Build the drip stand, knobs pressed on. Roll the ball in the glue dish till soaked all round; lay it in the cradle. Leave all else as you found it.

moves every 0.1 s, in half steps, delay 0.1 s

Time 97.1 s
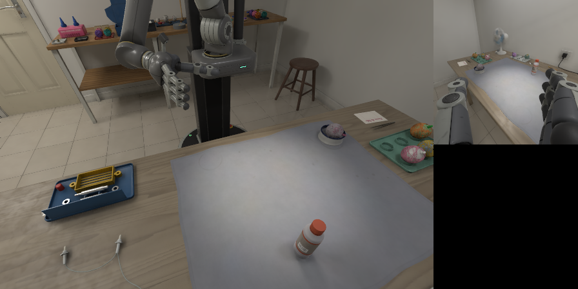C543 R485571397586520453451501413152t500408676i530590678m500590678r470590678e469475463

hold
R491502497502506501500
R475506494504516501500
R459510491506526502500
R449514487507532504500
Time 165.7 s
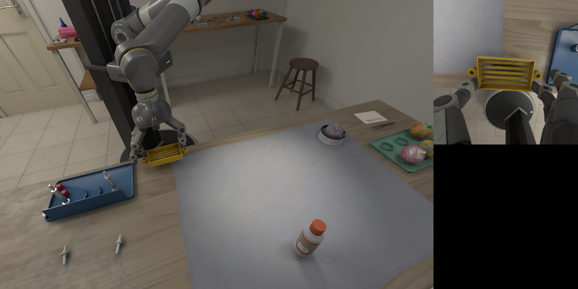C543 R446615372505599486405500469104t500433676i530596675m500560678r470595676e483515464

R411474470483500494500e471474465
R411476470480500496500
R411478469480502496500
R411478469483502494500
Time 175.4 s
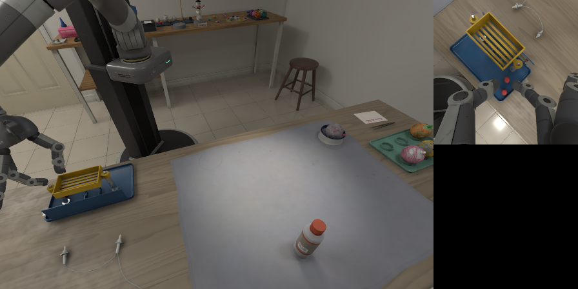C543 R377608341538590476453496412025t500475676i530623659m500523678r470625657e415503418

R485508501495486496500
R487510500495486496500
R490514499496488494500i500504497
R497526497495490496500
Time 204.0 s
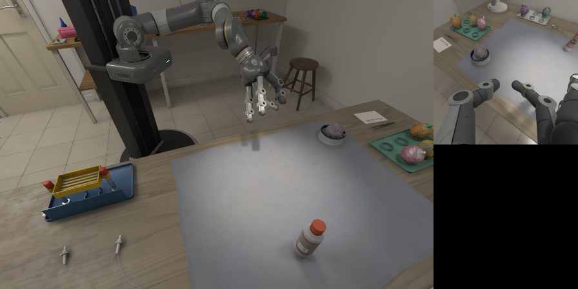C543 R555594403560566454439501421024t500475676i530625657m500523678r470624657e493545531

R565514526499474497500
R546510520499480497500e506514487
R524504510e503508491
R508500503500498500500e501502496
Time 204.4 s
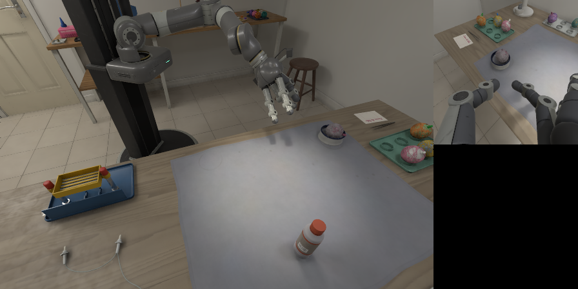C543 R568597409568564464454500411024t500475676i530625657m500523678r470624657e494547528

hold
hold
hold
hold
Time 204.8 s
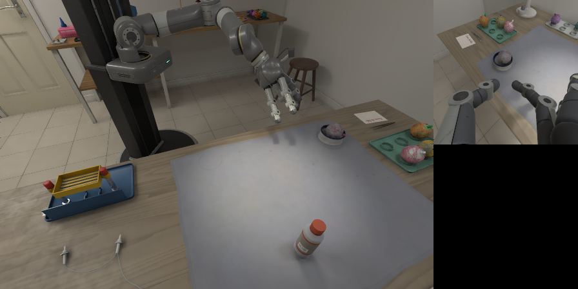C543 R568597409568564465454500411024t500475676i530625657m500523678r470624657e494547528

B504500500
B516500500
B531500497
B541499489
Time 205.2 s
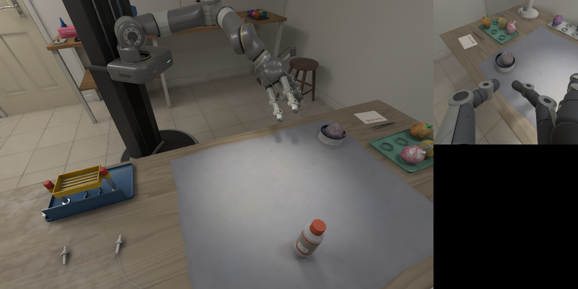C543 R575596412569564466456500410024t500475676i530625657m500523678r470624657e500547528

B541499487
B530498489
B514498490
hold
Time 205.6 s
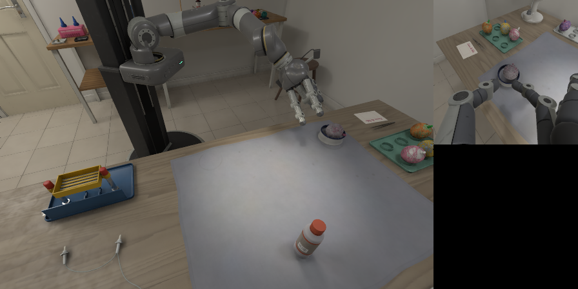C543 R588597403568565465454500411024t500475676i530625657m500523678r470624657e513547522

hold
hold
hold
hold
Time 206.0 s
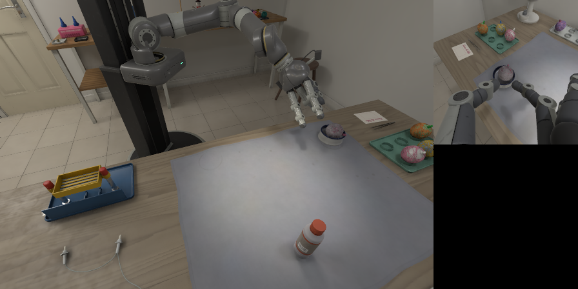C543 R587597402568564464454500411024t500475676i530625657m500523678r470624657e513547521

hold
hold
hold
hold
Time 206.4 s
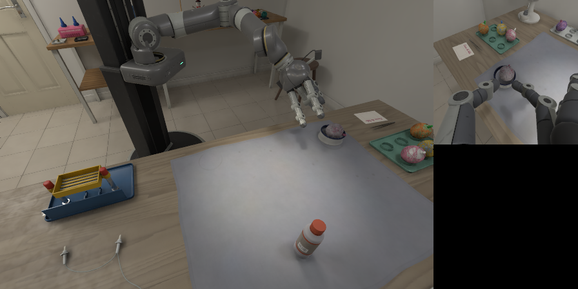C543 R587597402568564465454500411024t500475676i530625657m500523678r470624657e513547522

R506516500500502500500 B500500500
R513534498500506500500
R518548497500508500500
R520552498500508500500
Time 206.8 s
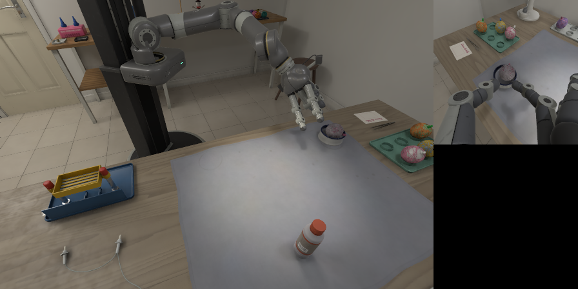C543 R590603402566565462451500413024t500475676i530625657m500523678r470624657e513551522

R518544497500506500500
R513534500500506500500e503528503
R506516500e501524504
Re500508500
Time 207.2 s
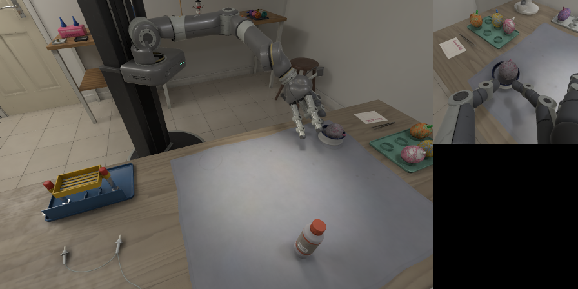C543 R593611402565565460447500415024t500475676i530625657m500523678r470624657e514557522

hold
hold
R527490477
R552484456
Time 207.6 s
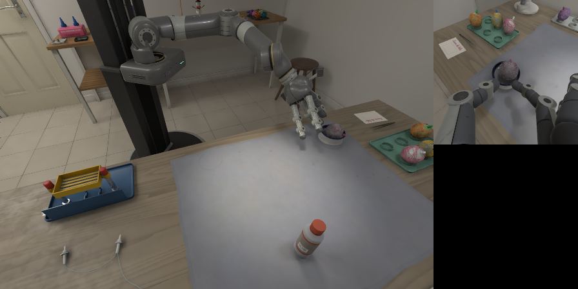C543 R595610400565564460447500415024t500475676i530625657m500523678r470624657e514557519

R556492451
R546502463e515510448
R525512481
R503518497
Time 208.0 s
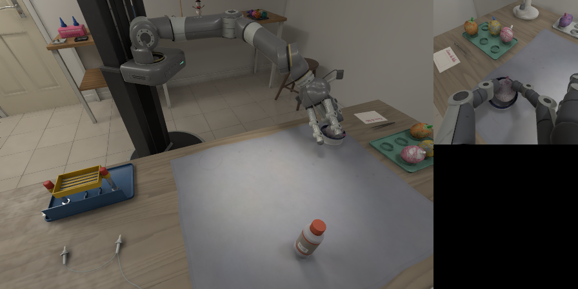C543 R604610392565565460447500415024t500475676i530625657m500523678r470624657e517557508

R485510512
R474504521
R472504522
R475508517
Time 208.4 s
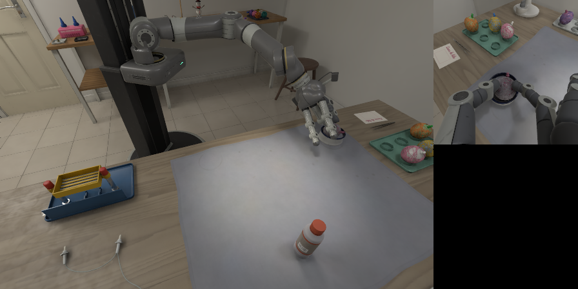C543 R600612395565564460447500415024t500475676i530625657m500523678r470624657e516558514

R479512512
R484514511
R486516510
R489518507e497520509
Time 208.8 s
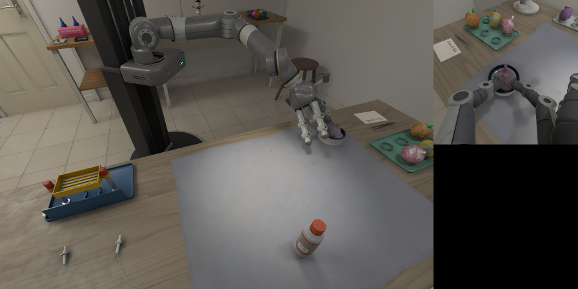C543 R596615398565564460447500415024t500475676i530625657m500523678r470624657e515559517

R493512502e499516504
hold
hold
R500498500
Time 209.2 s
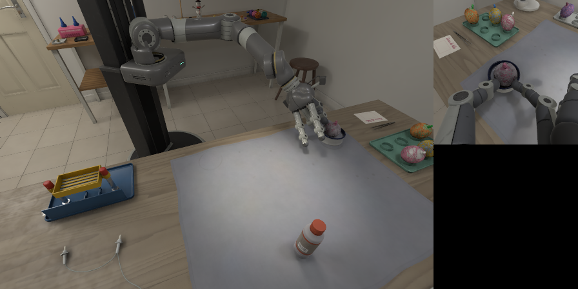C543 R595616398565565460447500415024t500475676i530625657m500523678r470624657e515561518

R499488502
R495476503500498500500
R493478496500486500500
R493486489500474500500
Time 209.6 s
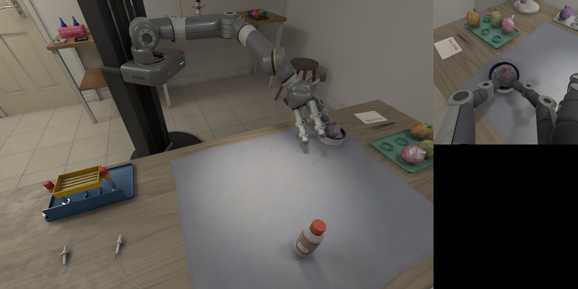C543 R595613399567564462451500413024t500475676i530625657m500523678r470624657e515558517

R493492483500468500500
R495492484500464500500e514496437
R496492482500464500500
R496494482502464501500
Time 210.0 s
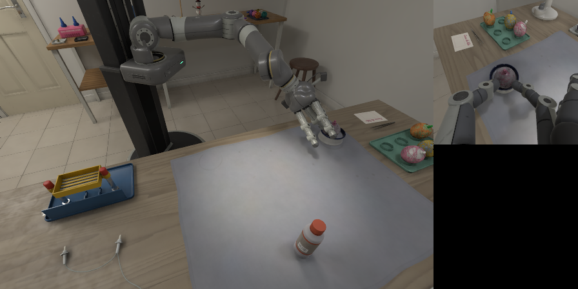C543 R594611395574564480475499403024t500475676i530625657m500523678r470624657e518556504

R493496483503464499500
R493496483501464498500
R496498482500464500500
R497498482502464501500e496500417
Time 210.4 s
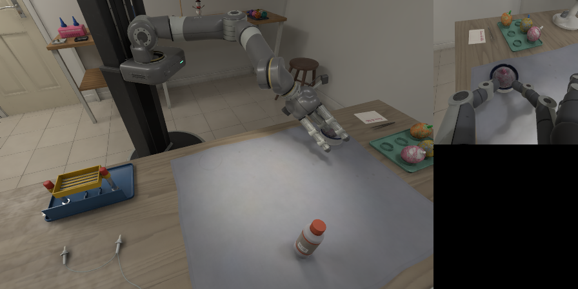C543 R593610392577564501502499400024t500475676i530625657m500523678r470624657e519554487

R496500482502466501500e493506420
R495502484500466500500
R496502486500468500500
R496504486502472501500
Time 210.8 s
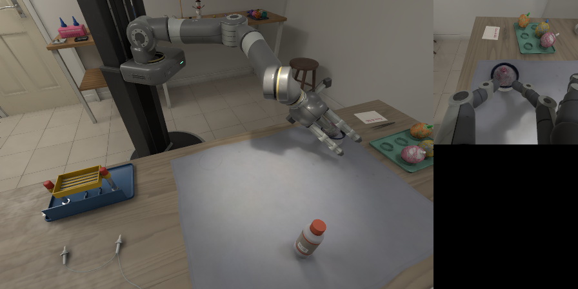C543 R592610389574565520527499404024t500475676i530625657m500523678r470624657e517555470

R499502491502484501500
hold
R499500502
hold
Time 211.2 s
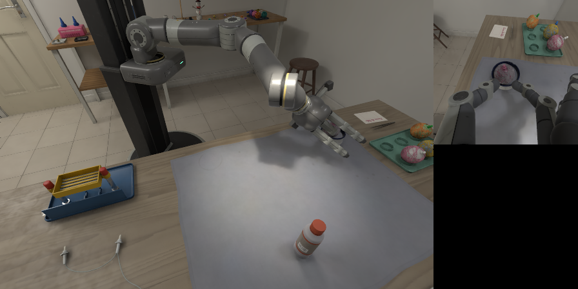C543 R591611388572565526534500406024t500475676i530625657m500523678r470624657e515555465

hold
hold
R503490503500512500500t500497500m500503500
R507482504500522500500
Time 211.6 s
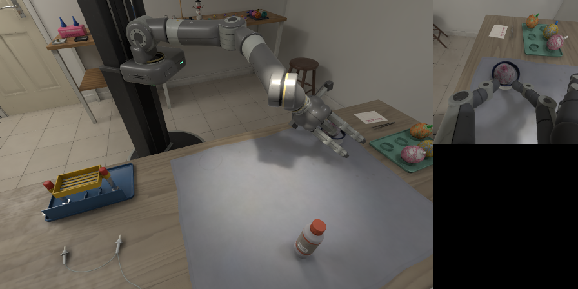C543 R592610388573565524530501405025t500475676i530625657m500523678r470624657e516554467

R511476510498528499500e513492563
R512478508498534499500m500501500e513498576
R514478509500534500500e509498575
R514480509500534500500
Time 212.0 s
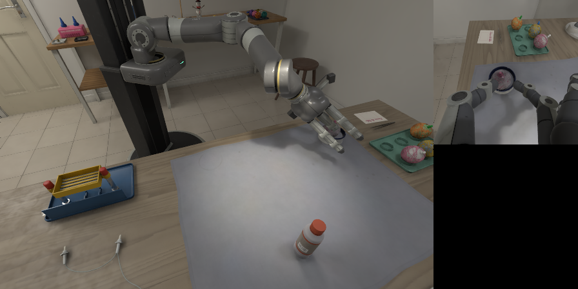C543 R594605390576564506507500400030t500472676i530625657m500526678r470624657e518553481

R513488506500534500500
R512490508498534499500
R512494508498534499500
R514498509500534500500e497514560
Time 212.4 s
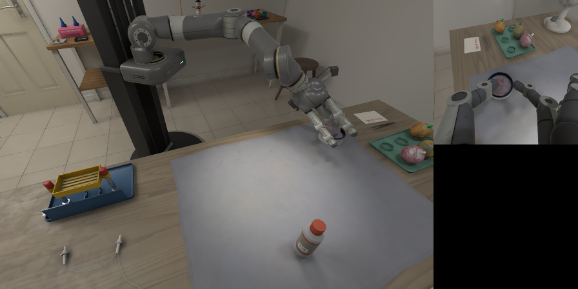C543 R597603391575564486481500402030t500472676i530625657m500526678r470624657e519553495

R514504509500534500500e496522558
R514508509500534500500e494524557
R514512509498534499500
R515520507497534501500
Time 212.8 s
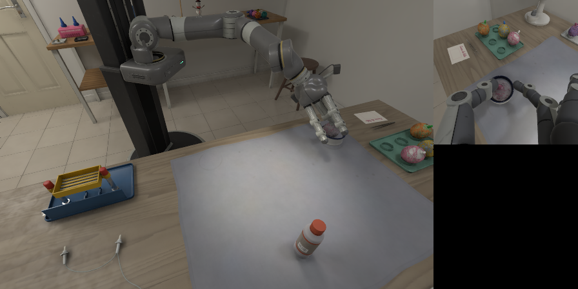C543 R600604392569564467457500410030t500472676i530625657m500526678r470624657e517557507

R515524507499534502500
R515522507500534500500
R513518506498528499500e494526525
R510516508498522499500
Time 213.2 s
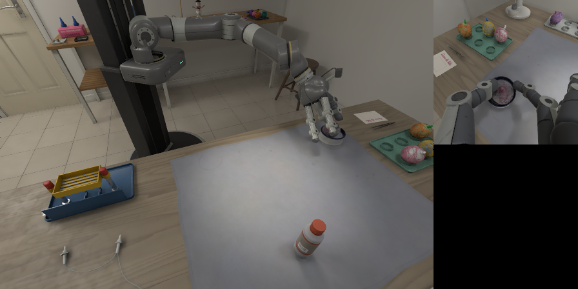C543 R603609393559564452437500423030t500472676i530625657m500526678r470624657e516561514

R503518505
R498516506500504500500
R489512509
R487506515
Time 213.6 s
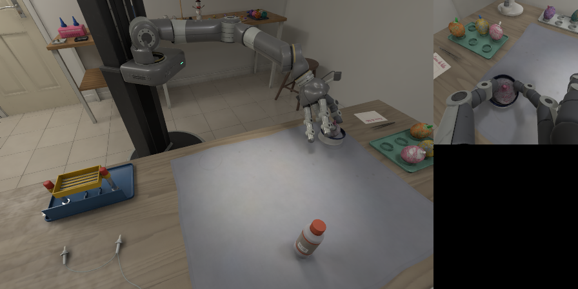C543 R602612394556564448432500427030t500472676i530625657m500526678r470624657e515564517

R484504516
R485506514
R487510513
R487514513
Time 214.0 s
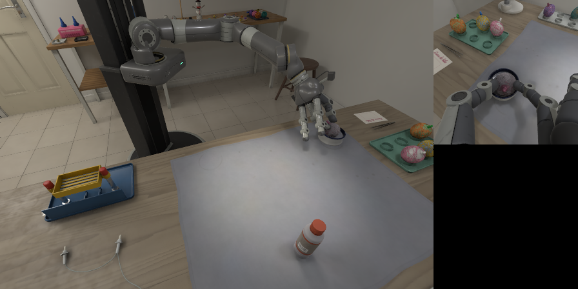C543 R599614398556564448432500427030t500472676i530625657m500526678r470624657e514564521

R488516511
R491514508
R495508503
hold
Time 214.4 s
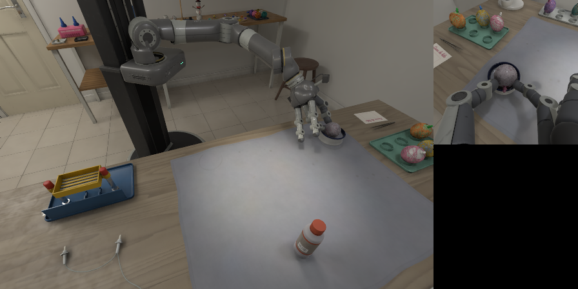C543 R597617399556564448432500426030t500472676i530625657m500526678r470624657e513566523

R500500500
hold
hold
R491478516e494492517
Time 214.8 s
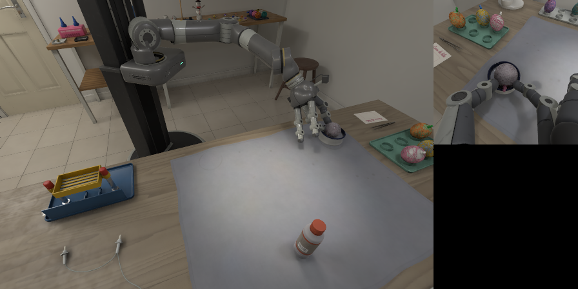C543 R597617399556564448432500426030t500472676i530625657m500526678r470624657e513566523

R482458530t500505499i500498502m500492498r500499501e489478532
R486466525t500503500i500500499m500497500r500500499e492482523
Rt500507498i500498501m500490497r500499501
Rt500501501i500500499m500501501r500501499
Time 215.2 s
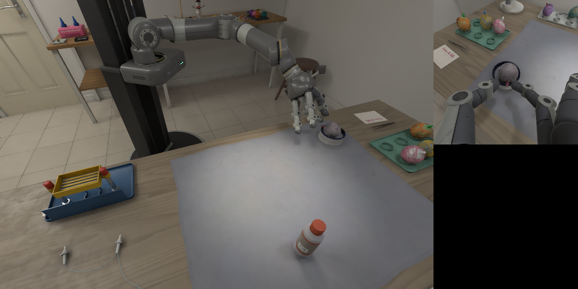C543 R594611404556564448432500426022t500476675i530622660m500521677r470622659e511563528

Rr500504496
R501500496t500498501i500503497r500503497
R511504480
R518508464i500503497r500503497
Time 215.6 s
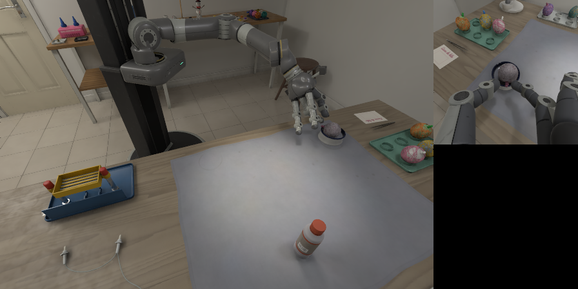C543 R595611402556564448432500427023t500475676i530618663m500522678r470622659e512563526

R516514472i500503497
R511518487
R507514498
R504510499
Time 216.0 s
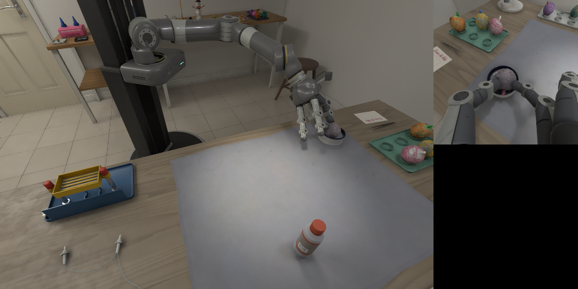C543 R598614398556565448432500426024t500475676i530616665m500522678r470622659e514564521

R503506499i500506495
R504508499
R504508499
R499504504i500505496
